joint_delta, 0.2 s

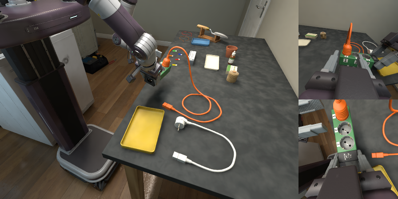R joints -20 61 44 33 44 48 -92, 495 98 976, -13 51 -85, 97 -11 -21, 55. L joints 18 53 64 82 -23 -96 -8, 461 225 1015, 97 -10 -22, -11 -99 0, 59. Torso joints 917. Camera 745 -439 1362, -33 68 -65, 90 43 0

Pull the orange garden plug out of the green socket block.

R504499505497513501485490 L488507486486513517512500
